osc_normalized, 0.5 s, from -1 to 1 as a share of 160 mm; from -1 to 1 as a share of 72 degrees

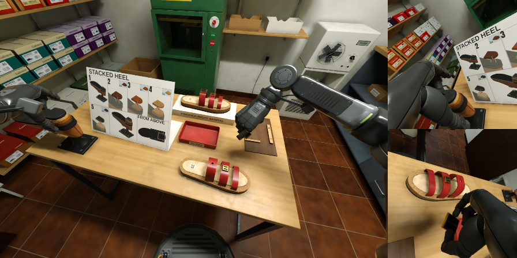R 441 -193 133, 14 1 -99, -62 78 -8, 16, tips 17 25 107, 17 66 108, 6 45 63, -10 43 56, -22 42 51. L 409 409 274, 38 11 -92, -89 -24 -40, 63, tips 15 7 124, 15 -100 126, 7 -43 74, -10 -40 66, -22 -39 59. Base. Head 0 46. Camera 94 1 555, 66 0 -75, 0 -100 0

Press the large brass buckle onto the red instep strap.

[-0.345, 0.455, 0.060, -0.010, 0.001, 0.272, 1.00, -0.003, -0.007, 0.005, 0.004, -0.007, -0.004, 0.000, 0.000, 0.000, 0.000, 0.000, 0.000, 0.000, 0.000, 0.000, 0.000, 0.002, -0.001, 0.000, 0.000, 0.000, -0.31, 0.000, 0.000, 0.000, 0.000, 0.000, 0.000, 0.000, 0.000, 0.000, 0.000, 0.000, 0.000, 0.000, 0.000, 0.000, 0.000, 0.000, 0.000, 0.000, 0.000]
